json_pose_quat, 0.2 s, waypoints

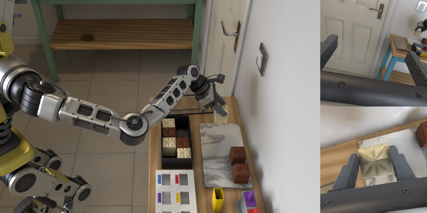R 577 -552 949, 43 -51 -75, -77 -64 0, 49. L 321 337 1141, 74 -67 -7, -67 -74 -1, 110. Base. Camera -260 -1007 1811, 54 50 -68, 68 -73 0
{"right": {"position": [0.577, -0.552, 0.949], "rotation": [0.148, 0.847, -0.396, 0.323], "gripper": 0.049}, "left": {"position": [0.321, 0.337, 1.141], "rotation": [0.242, 0.680, -0.269, 0.638], "gripper": 0.110}, "base": [0.000, 0.000, 0.000]}

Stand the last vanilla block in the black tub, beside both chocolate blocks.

{"right": {"position": [0.500, -0.503, 0.950], "rotation": [0.151, 0.843, -0.404, 0.321], "gripper": 0.046}, "left": {"position": [0.320, 0.338, 1.141]}}
